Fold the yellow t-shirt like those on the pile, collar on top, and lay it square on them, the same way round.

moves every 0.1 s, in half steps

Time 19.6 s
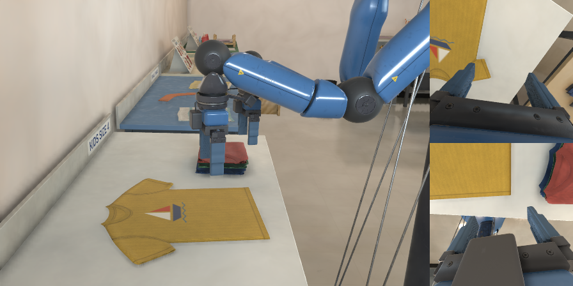C518 R527603583500600500477500597094e602570588 L500587481500600500523500403094e577548483

hold
B500498502
B499493509
B498486518
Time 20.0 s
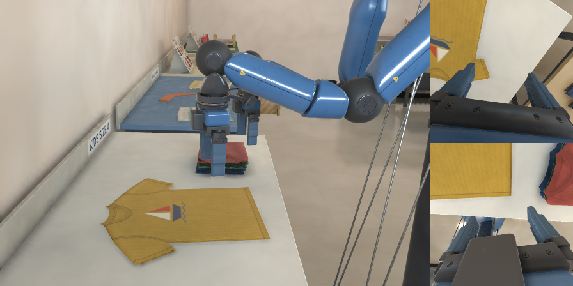C518 R526603582500600500475500597094e602570589 L501587480500600500525500403094e577548483

B498479526
B497472534
B497467542
B496461548
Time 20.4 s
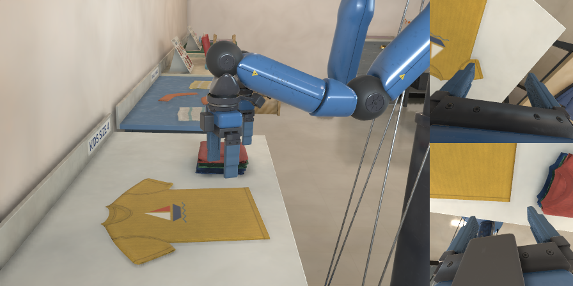C518 R521603582500600500466500594094e595570596 L505587478500600500534500406094e582548488

B496457554
B496453560
B497450564
B497447566
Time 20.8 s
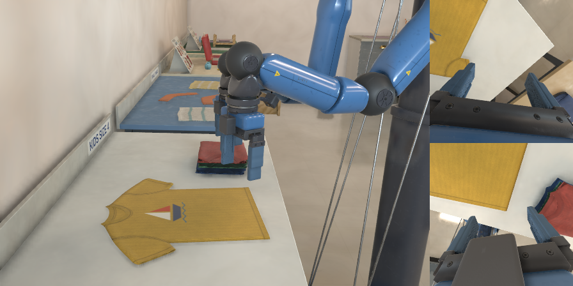C518 R511603579500600500447500585094e583570606 L517586474500600500552500415094e588548498

B497445568
B496445569
L498500501 B496446569
B496447568
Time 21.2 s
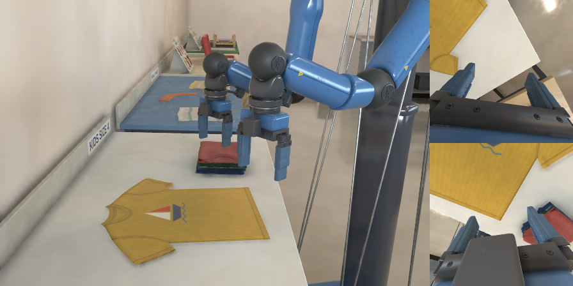C518 R500603574500600500431500572094e565570616 L528586473500600500569500428094e594548511

B497449565
B497451562
B496455557
B496460551
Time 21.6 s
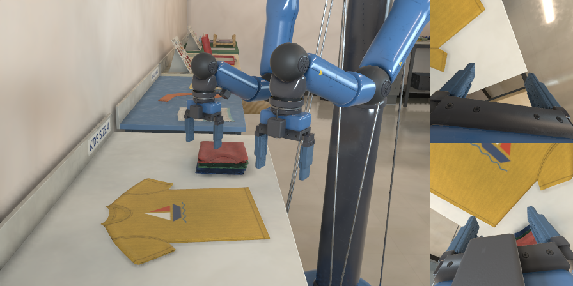C518 R492603568500600500419500558094e548569621 L538587474500600500581500442094e596548524

B497465544
B497470538
B497476530
B498483522
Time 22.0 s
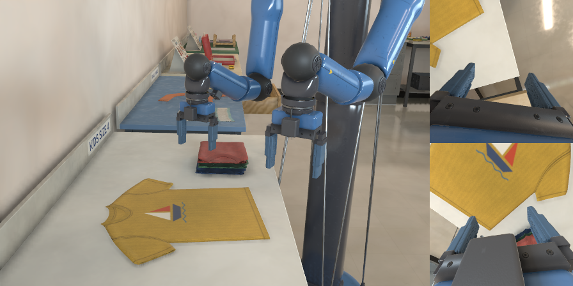C518 R488603564500600500413500549094e537570623 L544587475500600500587500451094e596548532

B499490513
hold
hold
R501498497 L503500501
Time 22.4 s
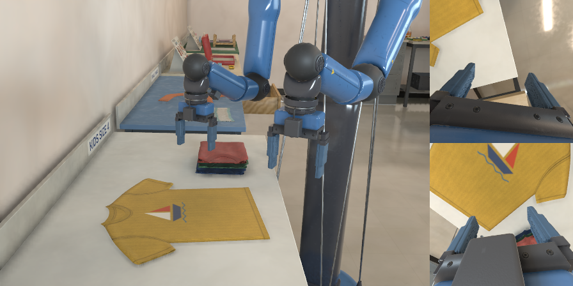C518 R488603563500600500412500548094e535570623 L545587475500600500588500452094e596548533

R488498489498506501500 L499502513500506500500
R473498477498514501494 L494506528500514500494
R461500468499520503500 L490510540500520500500
R452498462498524504489 L487512546500524500489
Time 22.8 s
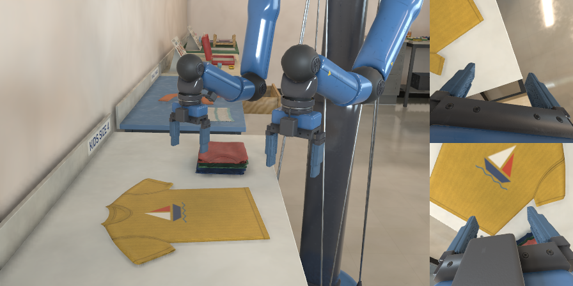C518 R481603557498600499418499558094e531569618 L544588481500600500582500442094e596550537

R448496455498528504500 L486516553500528500500
R443496451498530504484 L487516558500530500488
R440496446496532505500 L488518564500532500500
R436496443496534505484 L486518568500534500495
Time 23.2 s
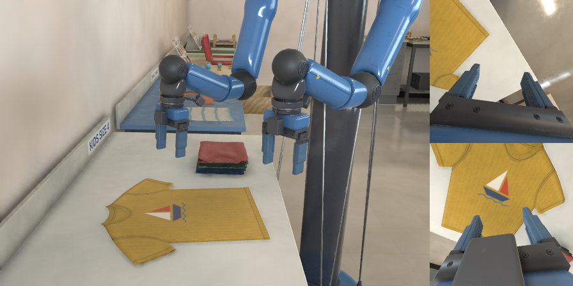C518 R469603546495600498434499575072e522565608 L540592495500600499566500425073e598555545

R432496441496534505500 L484518569502534499500
R432496441496536505495 L483518567502536499495
R432496441497536507500 L483518567500536500500
R436496443497534507495 L485518566501534502495
